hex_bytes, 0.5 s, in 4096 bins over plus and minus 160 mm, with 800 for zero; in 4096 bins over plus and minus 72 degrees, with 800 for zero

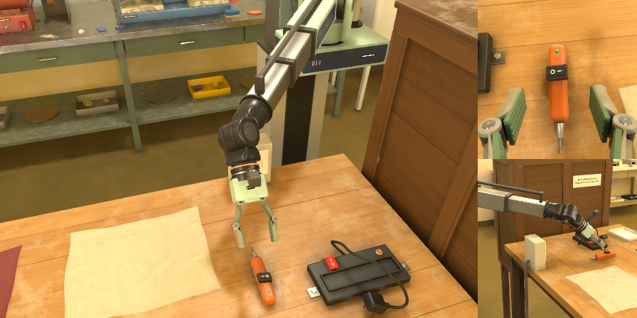R 36 659 593, 17 69 -70, -97 0 -24, 60. Camera 750, 0 60 80, 100 1 0

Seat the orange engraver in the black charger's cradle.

6C580B96E8008008007F6
